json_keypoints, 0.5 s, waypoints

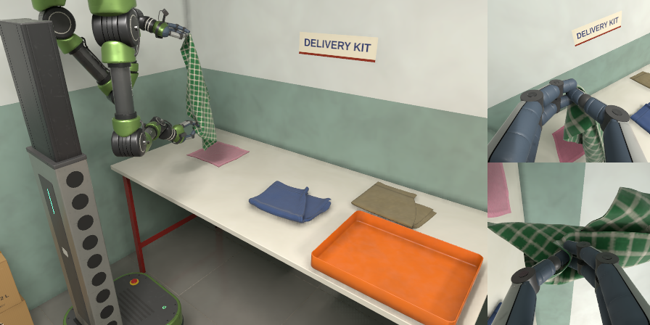R 528 -34 1084, 100 5 5, -6 15 99, 0, tips 0 -5 145, 12 2 147, -12 1 147. L 561 22 1506, 92 -31 -24, -38 -86 -35, 0, tips 0 6 143, 12 2 146, -12 0 145. Base. Camera -575 -1377 1704, 66 62 -43, 67 -74 -2
{"right": {"points": [408.4, -40.1, 1078.4, 528.7, -35.6, 1074.4, 527.6, -32.6, 1094.1], "thumb": [0.0, -5.3, 144.6], "index": [11.5, 1.8, 147.1], "middle": [-11.5, 1.4, 146.8]}, "left": {"points": [450.8, 58.7, 1535.5, 557.5, 13.5, 1502.6, 565.0, 30.6, 1509.6], "thumb": [0.0, 6.2, 142.8], "index": [11.5, 1.8, 145.5], "middle": [-11.5, 0.3, 145.0]}, "base": [0.0, 0.0, 0.000]}

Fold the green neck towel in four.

{"right": {"points": [413.4, -84.0, 1095.2, 530.1, -62.4, 1074.6, 531.5, -60.2, 1094.4], "thumb": [0.0, 20.3, 128.8], "index": [11.5, -20.6, 134.2], "middle": [-11.5, -19.7, 133.8]}, "left": {"points": [462.3, 92.1, 1538.1, 556.7, 37.4, 1487.1, 565.8, 55.1, 1488.7], "thumb": [0.0, -14.7, 130.7], "index": [11.5, 19.6, 134.7], "middle": [-11.5, 16.7, 135.4]}}
